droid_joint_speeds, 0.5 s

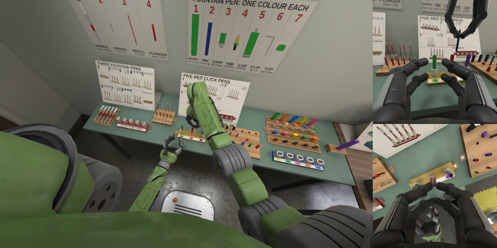R joints -30 11 56 31 138 122 -79, 521 59 148, 0 -1 -100, -38 -92 1, 4, tips 18 -10 146, 18 10 146, -18 7 145, -18 -6 145. L joints -6 -39 19 75 -16 39 85, 431 149 77, 99 -16 -2, -16 -99 0, 26, tips 18 21 147, 18 -21 147, -18 -21 147, -18 21 147. Torso joints 801. Base. Camera 99 16 834, 51 11 -86, 22 -98 0

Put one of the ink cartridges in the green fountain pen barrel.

[-0.26, 0.39, -0.36, -0.11, 0.07, -0.13, 0.33, 1.00, 0.000, 0.000, 0.000, 0.000, 0.000, 0.000, 0.000, 0.000, 0.000, 0.000, 0.000, 0.000, -0.01, 0.00, 0.00, 0.00, 0.01, 0.00, -0.01, 0.79, 0.000, 0.000, 0.000, 0.000, 0.000, 0.000, 0.000, 0.000, 0.000, 0.000, 0.000, 0.000, 0.000, 0.000, 0.000, 0.000]
